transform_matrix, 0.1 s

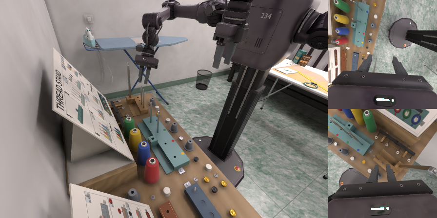R 462 -316 166, 37 20 -91, 48 -88 0, 22. L 373 32 358, 0 0 -100, -100 1 0, 60. Base. Camera 882 292 539, -56 -58 -60, -75 66 7
right matrix: 0.798 0.475 0.372 0.462 0.430 -0.880 0.202 -0.316 0.423 -0.001 -0.906 0.166; gripper: 0.022
left matrix: -0.006 -1.000 -0.004 0.373 -1.000 0.006 0.000 0.032 0.000 0.004 -1.000 0.358; gripper: 0.060
base: 0.000 0.000 0.000

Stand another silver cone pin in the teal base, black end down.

right matrix: 0.798 0.475 0.372 0.464 0.430 -0.880 0.202 -0.315 0.423 -0.001 -0.906 0.162
